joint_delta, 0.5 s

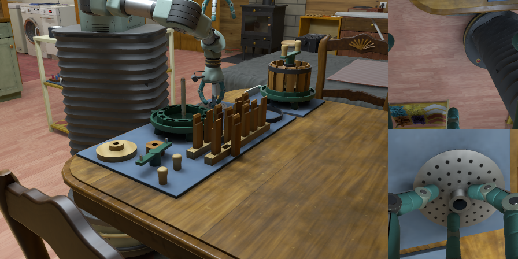R joints 85 21 -114 103 -122 76 136, 442 -68 734, -1 3 -100, -29 96 3, 41, tips 0 -29 146, 24 14 147, -24 14 147. L joints 119 44 -99 116 -103 111 -55, 413 198 1044, 0 0 -100, 0 -100 0, 142, tips 0 82 147, 71 -41 147, -71 -41 147. Torso joints 311. Base. Camera 664 -1477 1186, -19 91 -37, 98 20 -1

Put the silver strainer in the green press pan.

R497500499499497498502478t500512500i489494500m511494500 B500500500
